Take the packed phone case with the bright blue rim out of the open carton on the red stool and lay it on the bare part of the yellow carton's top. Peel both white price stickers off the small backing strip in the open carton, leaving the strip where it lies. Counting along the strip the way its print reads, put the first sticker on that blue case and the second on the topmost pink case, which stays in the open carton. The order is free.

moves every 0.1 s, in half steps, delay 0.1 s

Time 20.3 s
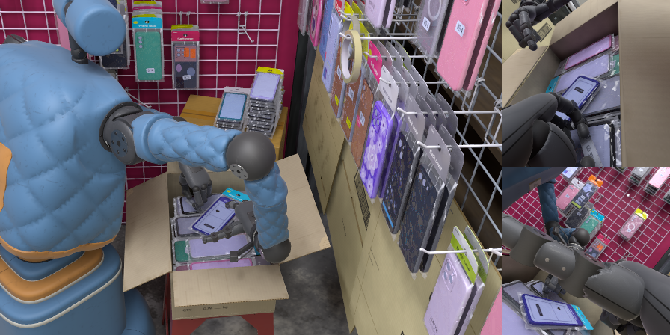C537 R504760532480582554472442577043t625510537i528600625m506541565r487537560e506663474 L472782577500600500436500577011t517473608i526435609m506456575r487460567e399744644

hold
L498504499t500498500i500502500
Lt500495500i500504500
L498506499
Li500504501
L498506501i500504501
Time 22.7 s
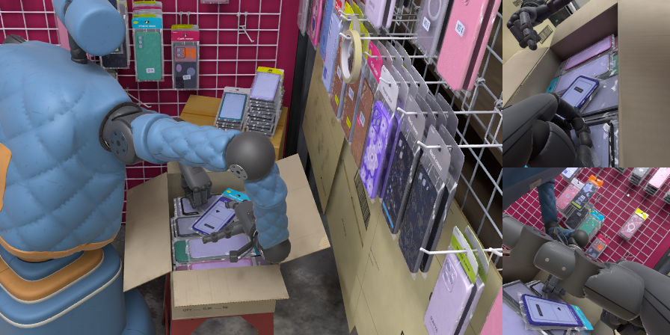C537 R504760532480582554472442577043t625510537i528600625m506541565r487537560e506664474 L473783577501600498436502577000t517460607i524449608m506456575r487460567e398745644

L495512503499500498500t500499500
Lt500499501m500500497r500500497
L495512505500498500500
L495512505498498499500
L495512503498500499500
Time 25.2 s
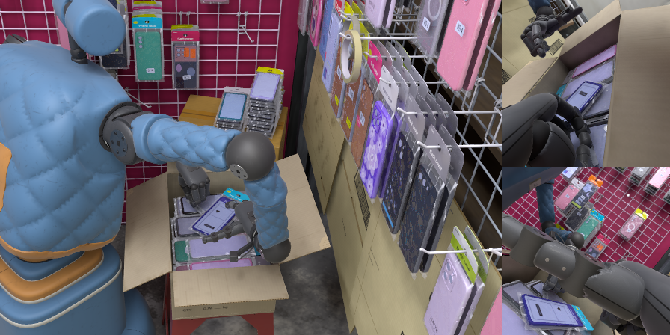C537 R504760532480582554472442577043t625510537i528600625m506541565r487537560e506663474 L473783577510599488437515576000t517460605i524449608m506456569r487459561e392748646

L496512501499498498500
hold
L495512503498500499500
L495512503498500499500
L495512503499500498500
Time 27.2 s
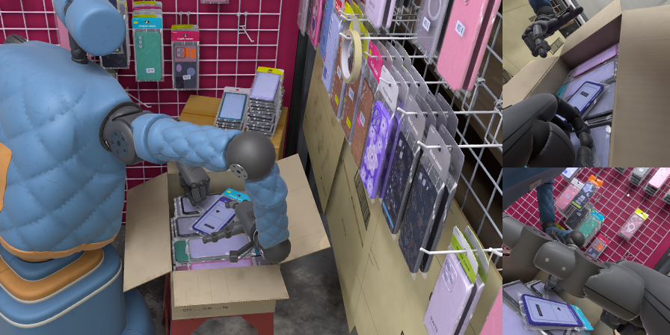C537 R504760532480582554472442577043t625510537i528600625m506541565r487537560e506663474 L473782577510599490436514576000t517461607i524449608m506456569r487459561e393747646

hold
hold
L496498499507500506500t501500500i500500499
L496498499512500511500t500506501i500494500m500500502r500501502
L498498499510500509500t500512502i501486501m500500505r500501505
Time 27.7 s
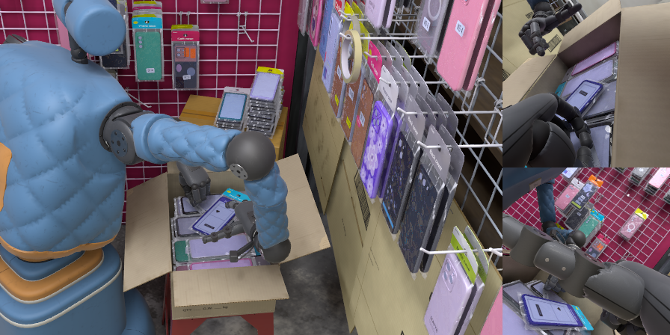C537 R504760532480582554472442577043t625510537i528600625m506541565r487537560e506663474 L473782577506600493436510576000t517461607i524449608m506456569r487459561e394747645

L498498499507500506500t500513501i502485501m500500505
hold
L498498499502500501500t500504499
Lr500500501
L498500499
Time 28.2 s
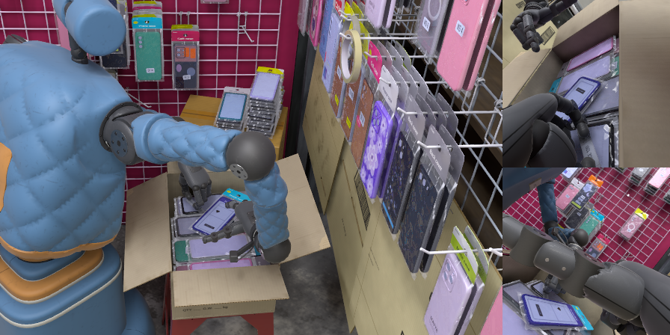C537 R504760532480582554472442577043t625510537i528600625m506541565r487537560e506663474 L472782577502600497436504576013t517474608i526433609m506456574r487460566e397745644

hold
L498500499
L498502499
L498504499
L498504499
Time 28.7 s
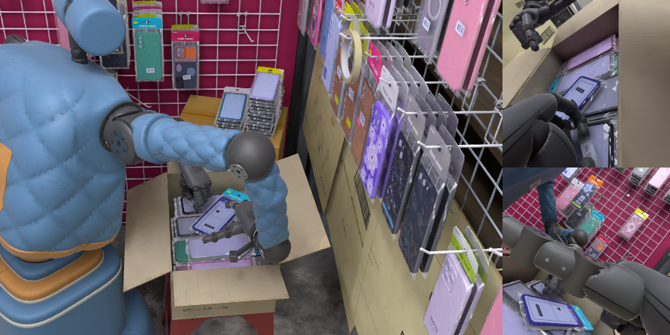C537 R504760532480582554472442577043t625510537i528600625m506541565r487537560e506663474 L472783577503600498436504576013t517474607i526433609m506456574r487460567e397745644

hold
Lt500501501
hold
Lt500501502
L496500501
L496496501
L495496503
L495498505
L495500505
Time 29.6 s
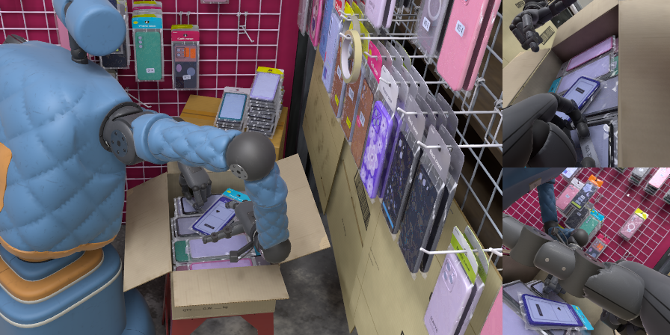C537 R504760532480582554472442577043t625510537i528600625m506541565r487537560e506663474 L472782577502600498436503576013t517474608i526433609m506456574r487460567e397745644

L498502501
L498506499
L498508499
L498512501t499501501
L498514501
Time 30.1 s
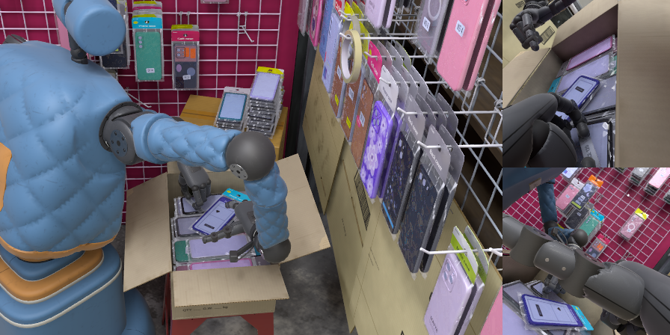C537 R504760532480582554472442577043t625510537i528600625m506541565r487537560e506663474 L472783577503600498436504576013t518474607i526433609m506456574r487460567e397745645

hold
Lt499502502
L496512501
hold
L496512501t499503503
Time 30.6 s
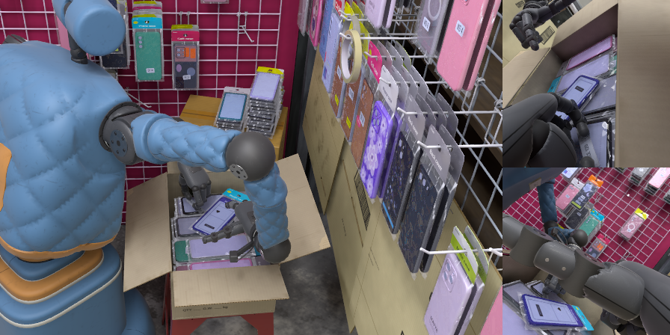C537 R504760532480582554472442577043t625510537i528600625m506541565r487537560e506664474 L472783577503600497436504576013t517474606i526433609m506456574r487460567e397745644

hold
Lt500500502i500503500
Lt501498500i500503499
Lt501490498i499510496m500500498r500500497
Lt502484495i499515492m500500497
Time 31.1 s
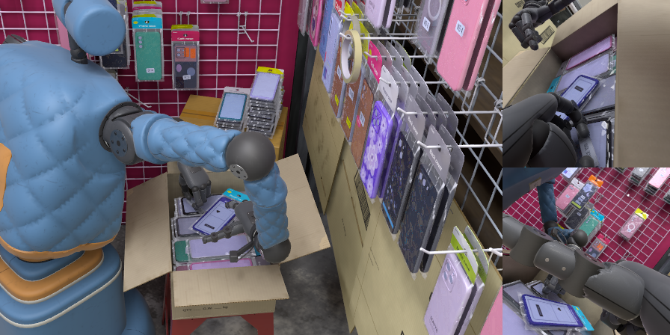C537 R504760532480582554472442577043t625510537i528600625m506541565r487537560e506663474 L472783577503600498436503576010t517472606i526435608m506456574r487460567e397745644

Lt502483494i499515492r500500497
Lt501489497i499509496m500500497r500500497
Lt500498502i500501502m500500497r500500497
Lt500502503i500498503m500500497r500500497
Lt499507504i500494504m500500497r500500497
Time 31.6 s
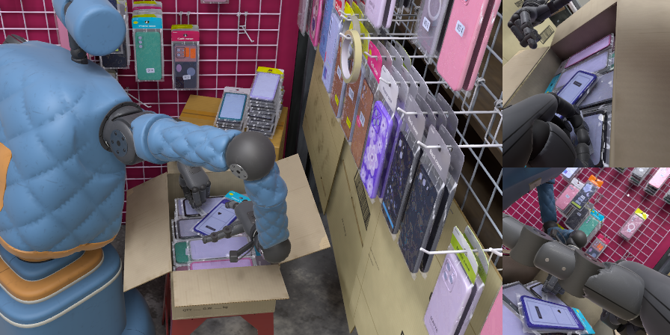C537 R504760532480582554472442577043t625510537i528600625m506541565r487537560e506663474 L472784578503600497436504576000t518459603i525447604m506456569r487460561e396746644

Lt499511505i501491505m500500497
L493504502m500500499r500499499
L490506508m500500502r500499502
L487508509m500500504r500500504
L485508511m500500505r500500505
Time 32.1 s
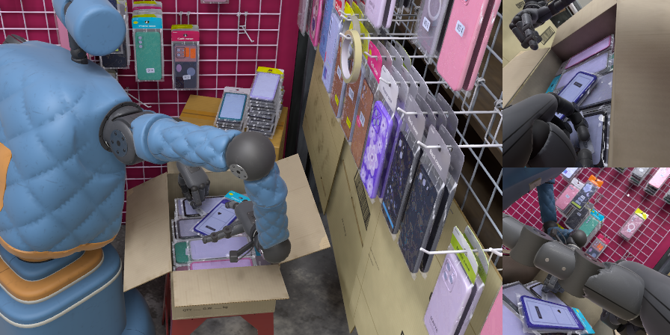C537 R504760532480582554472442577043t625510537i528600625m506541565r487537560e506663474 L471783578503600497436504576001t518466605i525439607m506456568r487459560e396746645

L487510509
L490508508
L495496505
L497486503t499504502i500498501m500500503r500501502
L500486500i500498501
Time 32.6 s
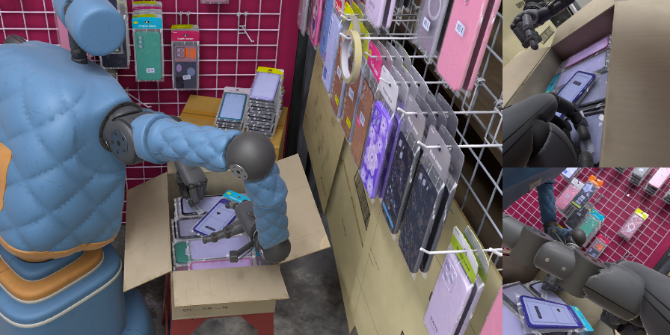C537 R504760532480582554472442577043t625510537i528600625m506541565r487537560e506663474 L469782580502600498436503576006t517469607i525438609m506456573r487459565e394745647

Li500499500m500500502
Lt500499500
Lt500499500
L496496499500502500500t500502500i500497500
L495498497500504500500t500504500
L493498494501506502500
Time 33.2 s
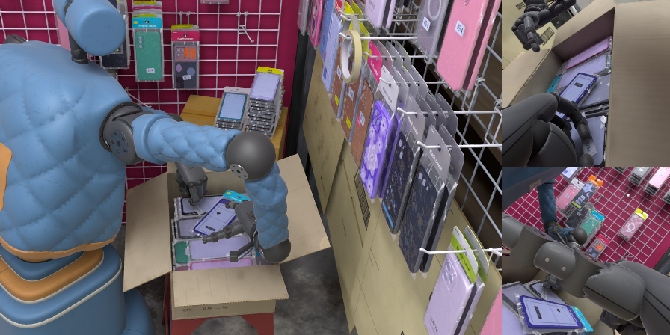C537 R504760532480582554472442577043t625510537i528600625m506541565r487537560e506663474 L469781580502600498436503577008t517471608i526436609m506456575r487460566e394745647

L495498497501506502500t500502500
hold
hold
hold
L504500493501504498500
L510502486501506498500
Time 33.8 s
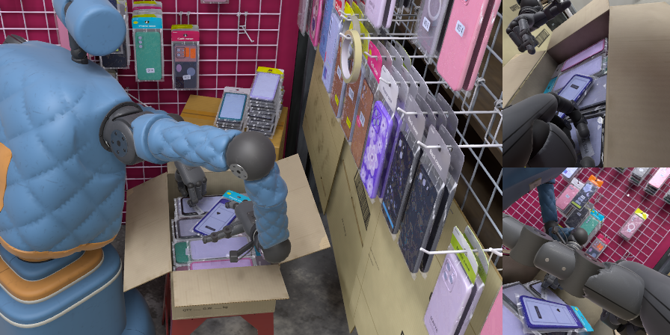C537 R504760532480582554472442577043t625510537i528600625m506541565r487537560e506663474 L469782579501600498439502579012t517474608i526434609m506456575r487460566e395744647

L510502486
L506500491
L501500496
L499502498
L498504499
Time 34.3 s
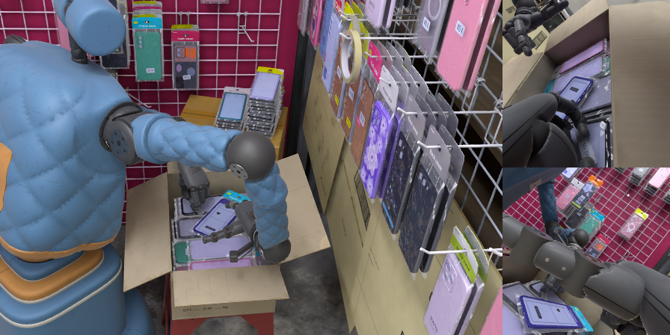C537 R504760532480582554472442577043t625510537i528600625m506541565r487537560e506663474 L471783576502600498441502581012t517474608i526434609m506456575r487460566e398744644

L498504499
hold
hold
L498498501
L498492501
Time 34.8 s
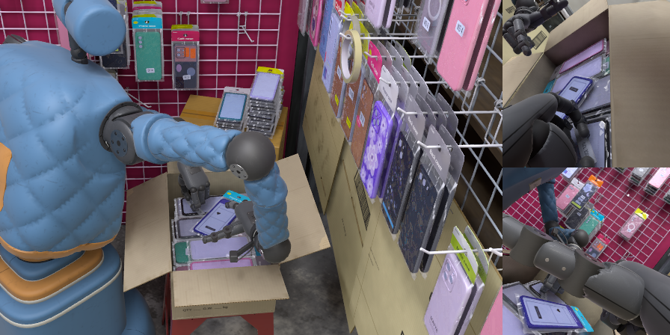C537 R504760532480582554472442577043t625510537i528600625m506541565r487537560e506663474 L471783576502600498441502581012t517473607i526434609m506456575r487460566e398744644

L498492499t500501501
L501494496
L501498496
L499500498
L498504499
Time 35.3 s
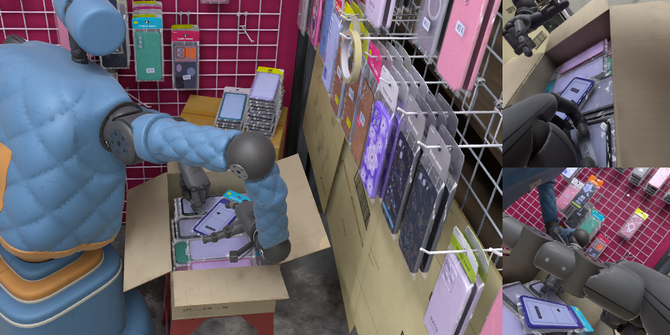C537 R504760532480582554472442577043t625510537i528600625m506541565r487537560e506663474 L472782576502600498441502581012t517474608i526434609m506456575r487460566e398744644

L498506499
hold
hold
Lt500498501i500503500
L498502499498500499500t500496501i500505500
hold
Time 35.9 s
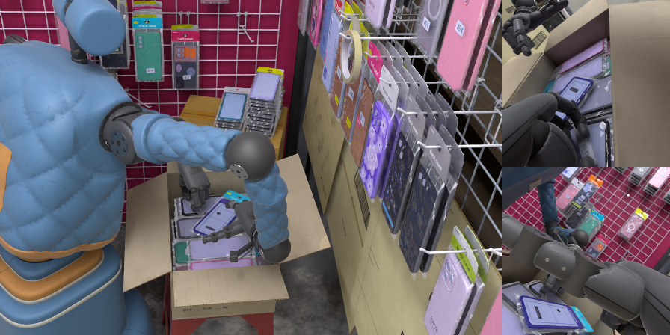C537 R504760532480582554472442577043t625510537i528600625m506541565r487537560e506663474 L472783576502600498441503581010t517473607i526435609m506456575r487460566e398744644

L498502501498500499500i500505500
Lt500498500i500505500
Li500505500
Lt500498501i500505500
Lt500497501i500505500
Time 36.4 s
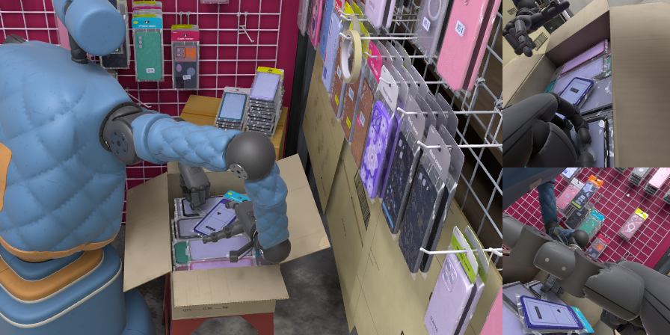C537 R504760532480582554472442577043t625510537i528600625m506541565r487537560e506663474 L472783576502600497441504581002t518468607i525444609m506456575r487460566e398745644

Li500505500
Lt500496501i500504500
Lt500496501
hold
Rt497493515i500501500 Lt500496500i500501500
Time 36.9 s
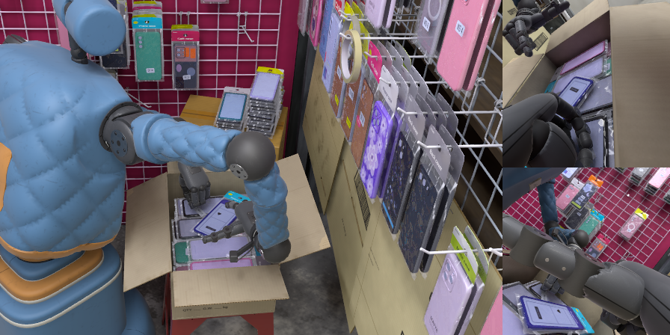C537 R504760532480582554472442577043t625510537i528600625m506541565r487537560e506663474 L472783576502600497441504581000t518464607i524449609m506456575r487460566e398745644

Rt480482544i500502500m500501503r500501501
Rt455476564i500504499m500502507r500502503 Lt500496500
Rt427479563m500501507r500502506
Rt413493544i500502499m500501506r500502506 Lt500496500
Rm500502504 Lt499500500i500502499
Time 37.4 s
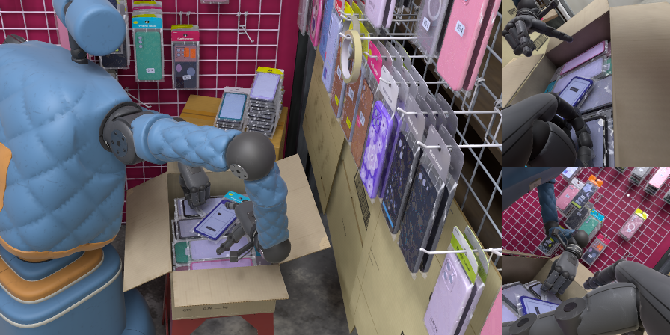C537 R504760532480582554472442577071t569484609i529602625m506542572r487539564e506663474 L472783576502600497441504581000t518461607i524449609m506456575r487460566e398745644

Lm500500498r500500499
Rt488502501 Lm500500497r500499498
Rt494504501i500499500
Rt496508502i499494500 L492502506t500499500m500500498r500500498
Rt498512502i499491500 L486502513
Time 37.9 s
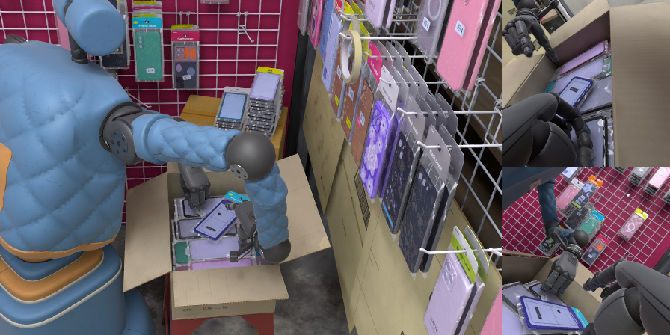C537 R504760532480582554472442577067t518488622i528599626m506544575r487540567e506663474 L472783576502600497441504581000t517461607i524450609m506456572r487459565e398745644

Rt499511501i499492499 L485502517
R498496501t500510498i500492494 L486502515r500500499
R492494506506496500500t500510493i500490489 L486502515e488496515
R487488511512490501500t500511488i499489485 L486500515500500500500e490496516
R482486514515484504500t500512486i499490489 L492488508
